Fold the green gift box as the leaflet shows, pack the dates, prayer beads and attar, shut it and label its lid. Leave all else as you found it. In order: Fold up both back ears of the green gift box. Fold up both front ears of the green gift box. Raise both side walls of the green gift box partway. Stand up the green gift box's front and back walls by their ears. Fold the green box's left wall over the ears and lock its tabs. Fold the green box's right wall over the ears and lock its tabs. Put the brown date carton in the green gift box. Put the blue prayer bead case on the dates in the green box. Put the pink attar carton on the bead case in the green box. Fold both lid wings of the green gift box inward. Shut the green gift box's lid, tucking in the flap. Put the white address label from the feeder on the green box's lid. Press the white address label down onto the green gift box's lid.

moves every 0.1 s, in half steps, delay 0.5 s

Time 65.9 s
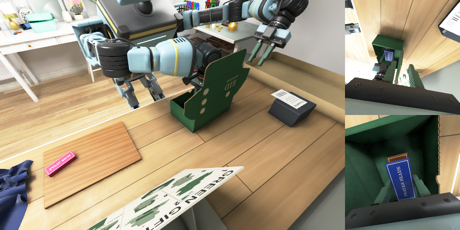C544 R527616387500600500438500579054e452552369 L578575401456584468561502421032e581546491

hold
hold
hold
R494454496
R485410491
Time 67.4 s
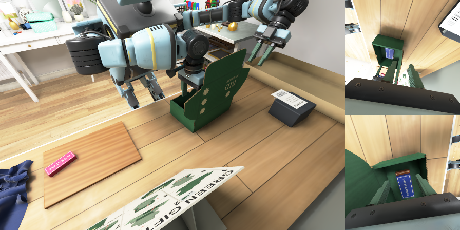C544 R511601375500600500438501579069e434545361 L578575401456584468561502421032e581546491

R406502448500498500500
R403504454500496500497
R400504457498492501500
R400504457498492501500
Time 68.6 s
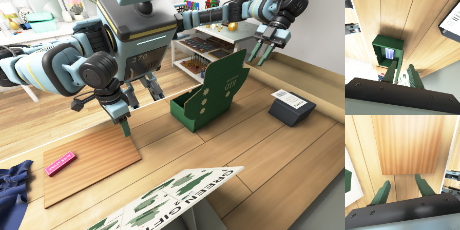C544 R449602340500600500432500573066e374553361 L578575401456584468561502421032e581546491

R402508458501492502500
R408516460500492500500
R438534473500492500500
R470546487498494501500
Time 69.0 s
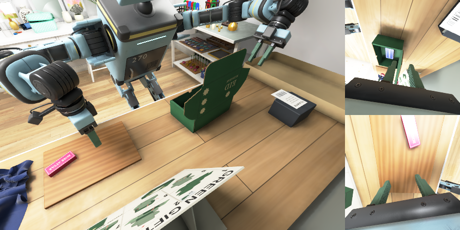C544 R427603330501600500427501569066e359558369 L578575401456584468561501421032e581546491

R491532495498496501500
hold
hold
R497532497500502500500
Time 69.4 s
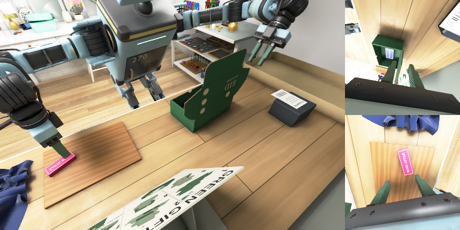C544 R405605321501600500423500564066e350561375 L578575401456584468561501421032e581546491

R493560494
R494556496501502502500
R499534498
R502514499
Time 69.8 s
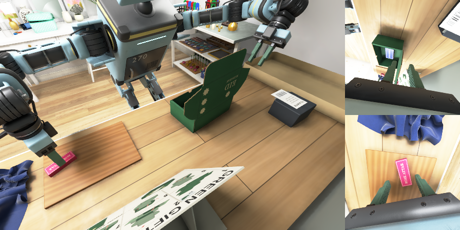C544 R401612320500600500421501561066e348562377 L578575401456584468561502421032e581546491

R500504500
hold
R500500500500500500497
hold
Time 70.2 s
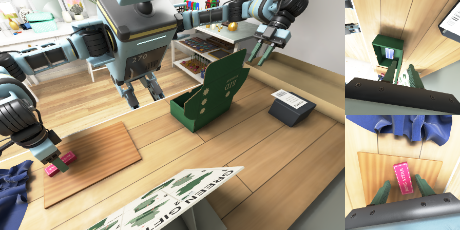C544 R400621319500600500422500562066e348563377 L578575401456584468561502421032e581546491

R500500500500500500497
hold
R500500500499500498497
hold
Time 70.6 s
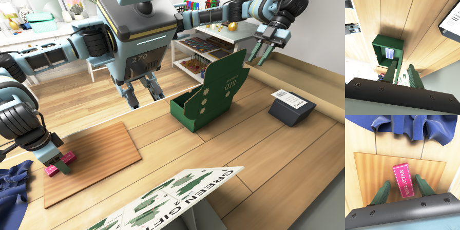C544 R400623319500600500422500562066e349563377 L578575401456584468561501421032e581546491

R500500500500500500497
hold
R500500500500500500497
hold
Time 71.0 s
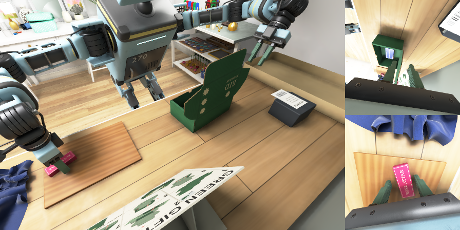C544 R400623319500600500422500562060e349563377 L578575401456584468561501421032e581546491

R500500500500500500497
hold
R500500500500500500497
hold
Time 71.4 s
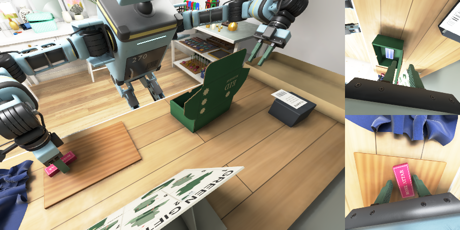C544 R400623319500600500422500562054e348563377 L578575401456584468561502421032e581546491

R500500500500500500497
hold
R500500500500500500497
hold
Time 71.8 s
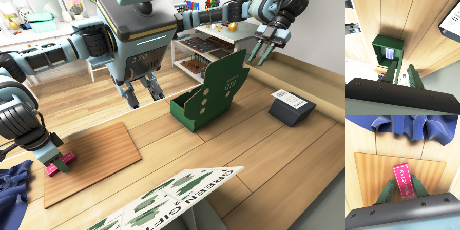C544 R400623319500600500422500562048e348563377 L578575401456584468561501421032e581546491

R500500500500500500497
hold
R500500500500500500497
hold
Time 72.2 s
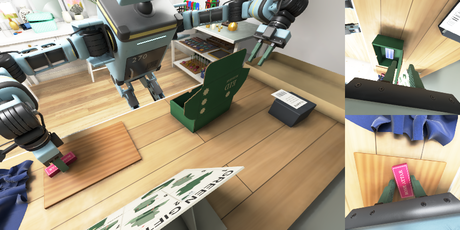C544 R400623319500600500422500562042e348563377 L578575401456584468561501421032e581546491

R500500500500500500497
hold
R500478500
R500442500
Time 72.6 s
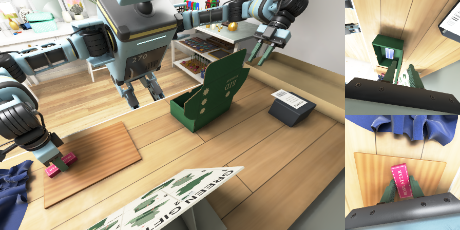C544 R400623319500600500422500563035e348563377 L578575401456584468561501421032e581546491

R501436502
R501466502
hold
hold
R538478516500502500500
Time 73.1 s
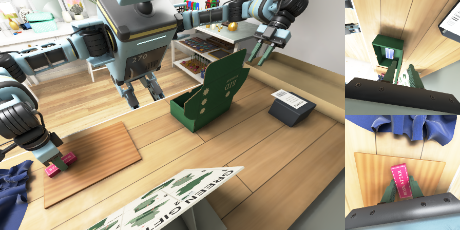C544 R400621319500600500422500563034e348563377 L578575401456584468561502421032e581546491

R576456532500506500500
R593450537500508500500
R596460538501508502500
R597472540501508502500
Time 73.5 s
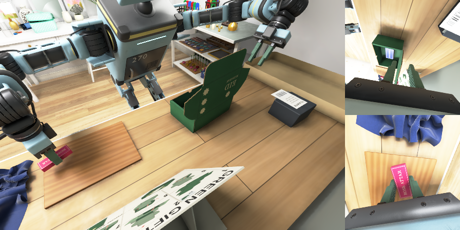C544 R400613319500600500422500563034e348562377 L578575401456584468561501421032e581546491

R599484541502508499500
R601494540502508499500e560482467 Le500502500
R604498541500508500500
R602498542500506500500
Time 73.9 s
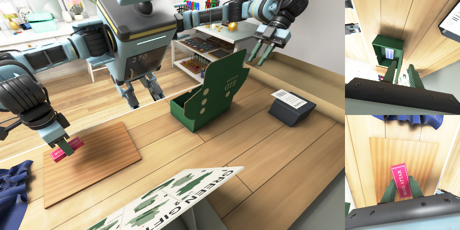C544 R416604325500600499425500566034e356560371 L578575401456584468561502421032e581546491

R602498542499506498500
R601498540499508498500
R602498542502508499500e586486477
R602498542502508499500e590486481
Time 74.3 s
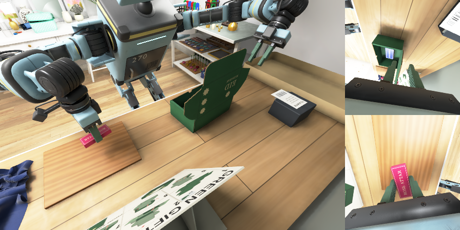C544 R438601334499600500429500571034e370557363 L578575401456584468561501421032e581546491

R601498544500508500500e593488487
R597500551500506500500e591490492
R595498556499506498500e590490499
R591498562e592492505
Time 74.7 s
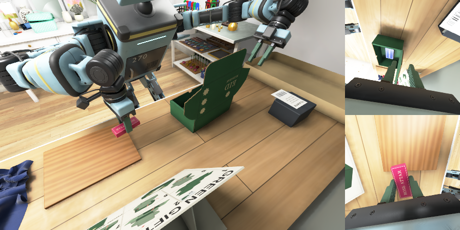C544 R458601342500600499433500574034e383555358 L578575401456584468561501421032e581546491

R589498565e590492510
R587500566e591492516
R587500566e591494523
R587500566e594494528
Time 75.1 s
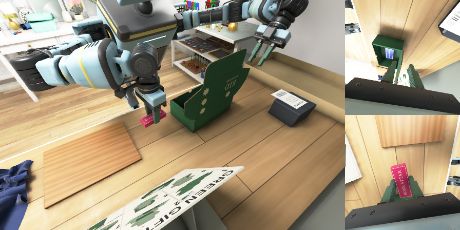C544 R480601352500600500437500578034e403553355 L578575401456584468561502421032e581546491

R587502566
R583516563500500500500
R576532558
R553554540
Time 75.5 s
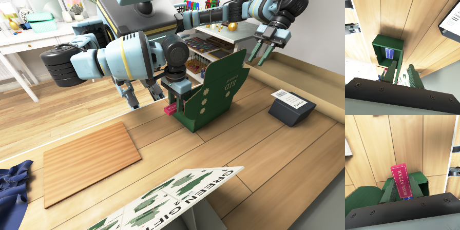C544 R500601367500600500438500579034e424551357 L578575401456584468561501421032e581546491

R530564522
R510554508502500499500
R503536501502500499515
R500518500
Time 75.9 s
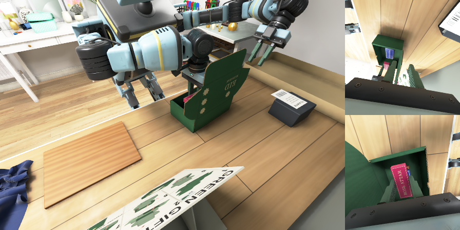C544 R520602381500600499438500579034e444551365 L578575401456584468561502421032e581546491

R500506500
hold
R499500498
hold
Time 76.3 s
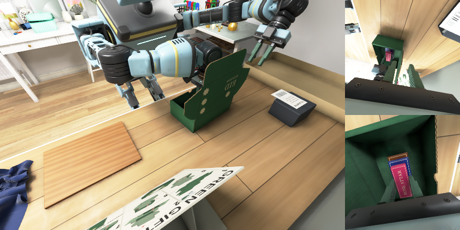C544 R527614387500600500438500579034e452557369 L578575401456584468561502421032e581546491

hold
R496458500
R491418495
R480408485504500494500
R465422472508500488497
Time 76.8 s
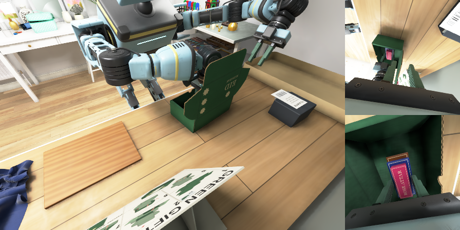C544 R528616387500600500438500579049e452558369 L578575401456584468561501421032e581546491

R448438453510500484500e418480460
R440452444512498483496e406492457
R435460439514500483500e399500465
R436464441514500483496e401508470
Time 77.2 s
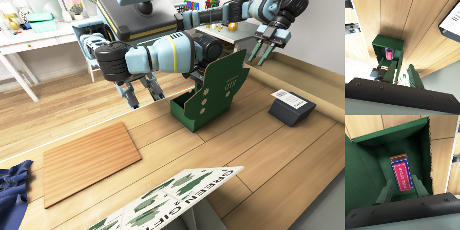C544 R526605386501600501438500579049e451554368 L578575401456584468561501421032e581546491

R435460439514500483500
R435462439512500483496
R437464438512498483500
R443462438513498481500
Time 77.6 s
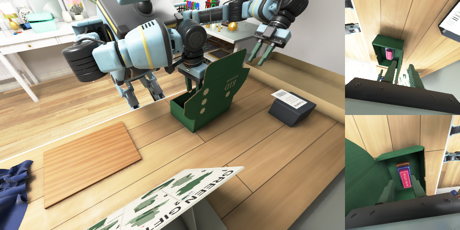C544 R515592376513599509438501578042e435549361 L578575401456584468561501421032e581546491

R472464429513500481500
R506470425514500483500
R531482438512500483500
R539490454510500484497
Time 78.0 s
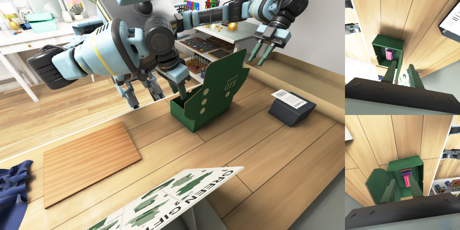C544 R500584362526595519438502579034e414552355 L578575401456584468561501421032e581546491

R525496478507500490497
hold
hold
R500500500500500500500
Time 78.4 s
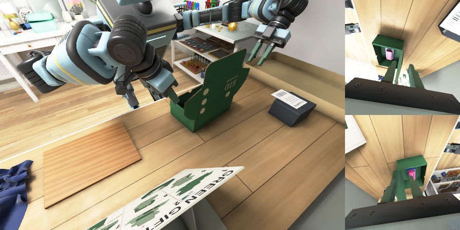C544 R497576347539588528438502579034e405554355 L578575401456584468561501421032e581546491

hold
R500500500
hold
hold
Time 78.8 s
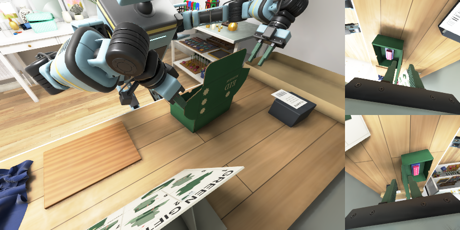C544 R501575343544584532438503579031e410555355 L578575401456584468561501421032e581546491

R516528510 L483530492497500497497
R530556522500502500493e504518498 L467558486494500496492
R532560523 L468560483495500498500
R524542515 L477542484
R513522509 L487522491
hold
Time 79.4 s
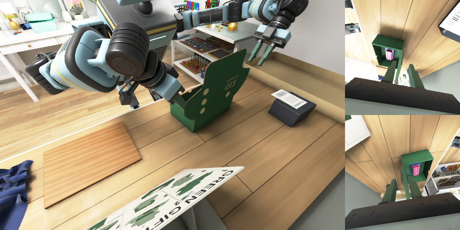C544 R501575343544584532438502579031e410555355 L578575401456584468561501421032e581546491

hold
R500500500500500500476 L500500500500500500476
hold
hold
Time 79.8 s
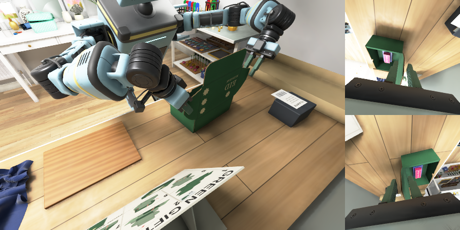C544 R507586347544584532439502579027e412559354 L572586398458584465561497421024e582552492

hold
R498500501500502500500 L500500500500496500500
R496500506500516500500 L496500506499484498500e506492524
R492502512499530498500 L492500510497470499500
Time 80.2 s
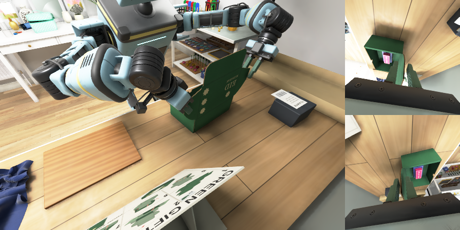C544 R507587347544584532439503579010e412560354 L571587398458584465561497421019e582552492

R490502518499534498500 L487502515497466499500
R490502518499534498500 L486502513497464499500
R492502517502536499500 L485502511500464500500
R495502518502536499500 L485502511500464500500e502482534
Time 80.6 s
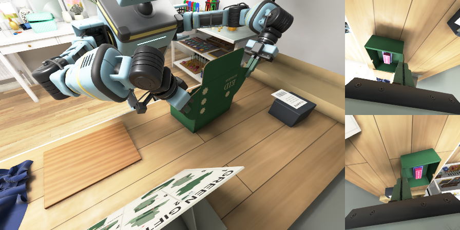C544 R507587347544584531439503579002e412560354 L571587398458584465562498422002e582552492

R495502518500536500500 L484502509500464500500e501480530
R495502518500536500500 L484502509500464500500e498478521
R497504519502536499500 L484504507500464500500
R499504518502536499500 L485504507500464500500
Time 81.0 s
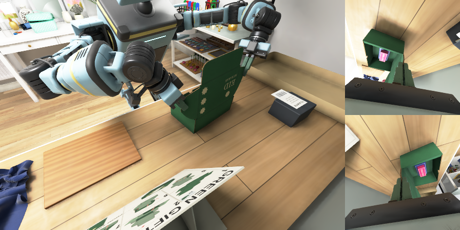C544 R505588351552583519460505591002e403559354 L569587400469583454579496439002e585551502

R501504517499536498500 L485504505500464500500
R502506514499536498500 L486506502497464499500
R504506514499536498500 L485506500497464499500
R507506515498536496500 L486506498497464499500
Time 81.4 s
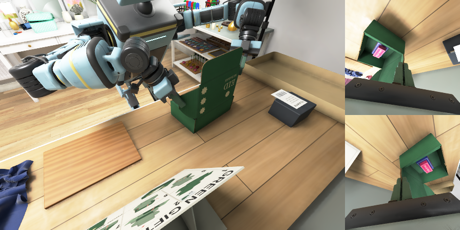C544 R504588355557582504486505599002e397558355 L565588403482582446593496463002e585547508

R508508514498534496500 L487508495497464499500
R509508511500534496500 L487508495497464499500
R511508510500536496500 L487508495496464502500e490482467
R513508509499536494500 L488508492496464502500
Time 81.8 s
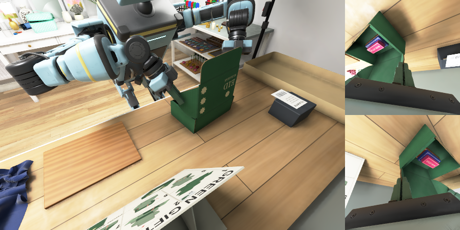C544 R504588359558580488513506599002e396556355 L561588404497580440599495489002e584543510

R515508509499534494500e542492501 L491510489496464500500
R518508505499534492500 L492510486494464501500
R522510501498534490500 L494510481491466500500
R524512496497534488500 L498512477490466498500
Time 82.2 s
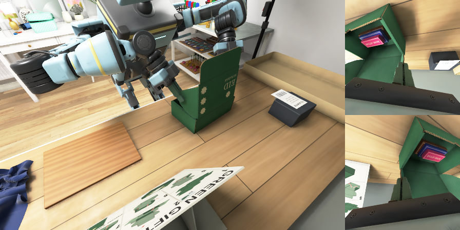C544 R505588362556578471539506592002e401555355 L558588403514578438599495515002e583541506

R525512493497534488500 L499512474488466499500
R525514493497532488500 L499512474488468499500e480502445
R525516491495528485500 L503514472486472498500e479506448
R524520485490522483500 L507518473482478495500e486516458
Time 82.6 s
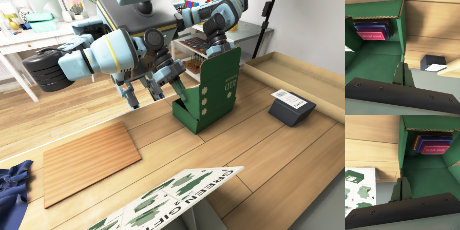C544 R508589364551574456562504578002e411554355 L555589401530574440591497541002e581538497

R523524479485512481500 L514524476479488488500e493524470
R521530473478504479500 L518528477477496482500e496530476
R518532472476498480500 L521530478478500479500
R515532476475496483500e503522501 L520530480479502479500
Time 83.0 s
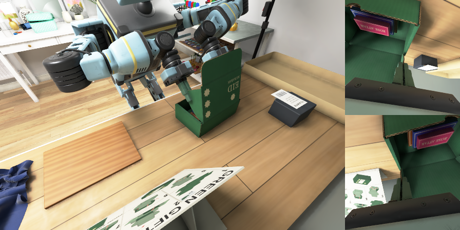C544 R513591364544567441580500560002e422555356 L554591396546567442578501562002e577538486

R511526482479496488500e508488503 L518524486485504481500
R510522489485494491500e514448507 L511520491491506484500e494504492
R510520493487490495500e533408520 L507518492494506487500e472456473
R504516489489492496500e539400528 L509514496495504489500e462430469
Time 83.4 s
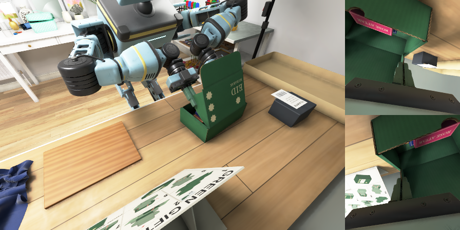C544 R518595361547551428585495552002e427560357 L556595391557551436572506569002e575543479

R500510491496496500500e522438521 L509506496499502494500e474452481
Le490484493
R500506496
hold
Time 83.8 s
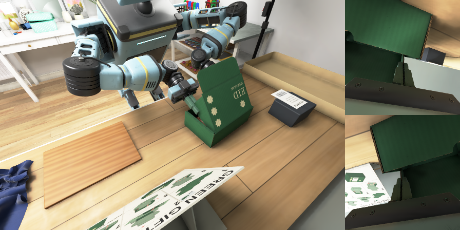C544 R520600357554532423583496556002e429558358 L559600388561533427576505565002e575548476

R501506497503500501518
hold
hold
hold
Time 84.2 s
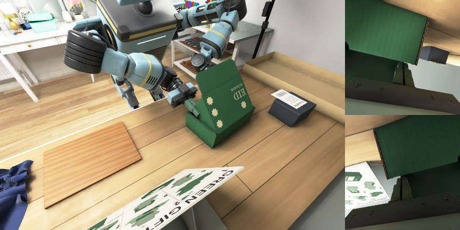C544 R520601356557526422581498559002e435544362 L560601387560527425577503563002e570539472

R494496507500498500500
R479488527501498502500
R463484534500494509500
R452484520497486519500e452460495
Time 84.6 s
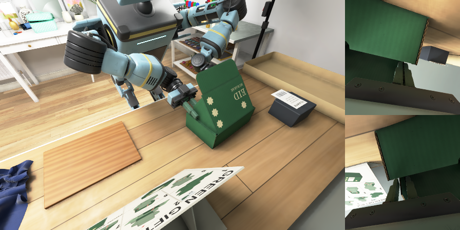C544 R520602355557527423581498559020e435544362 L561601387560527425577503563002e570539472

R447486495496478526500e422456491
R450482472498476529500e396474488
R462472464498478529500e389492486
R484456470498476529500e409490497
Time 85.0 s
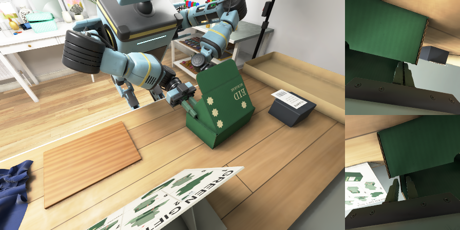C544 R518601358558528423580498560020e434543362 L561601387560527425577503563002e570539472

R503442477496476530506e434482504
R510436482496476530500e453480508
R510438484498476529507e467484508
R510438482498476529500e475486507
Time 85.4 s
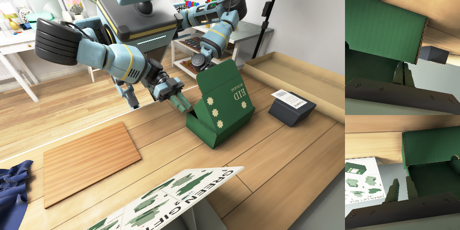C544 R507597358562537431570513570020e418536360 L561601387560527425577503563002e570539472

R510438482498476529507e487488506
R510438482496476530500e499492503
R513438485496476530507e512494501
R517442490498476529500e526498499
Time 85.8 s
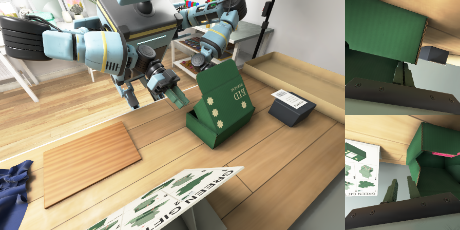C544 R506585353564550441552528581026e402533360 L561601387560527425577503563002e570539472

R527452501498474529507e545502497
R539474520496474530500e563504498
R549492535495476528506e579496506
R554500542497476528500e581488514
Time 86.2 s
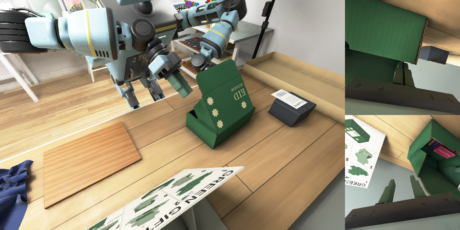C544 R508571348561563451530539587040e399530361 L561601387560527425577503563002e570539472

R554500542497476528500e582480522
R553500540496476530500
R553500540496476530500
R554502542497476528500
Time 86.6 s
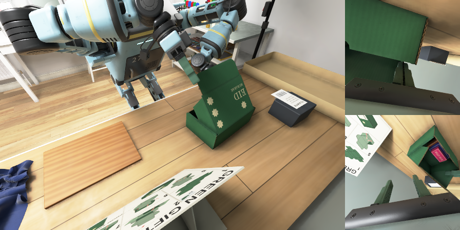C544 R514561349554575461503545589054e408530361 L560601387560527425577503563002e570539472

R553502540497478528500
R553502540497478528500
R547508536498478525500
R530520524497484519500
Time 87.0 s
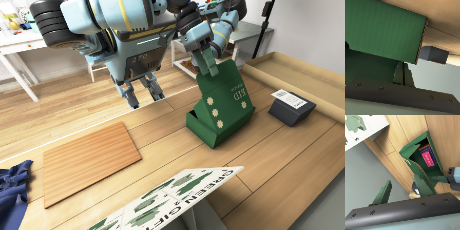C544 R527561359540586468474544586060e432526368 L560601387560527425577503563002e570539472

R510534513497490512500
R495548513
R488554517
R489556514
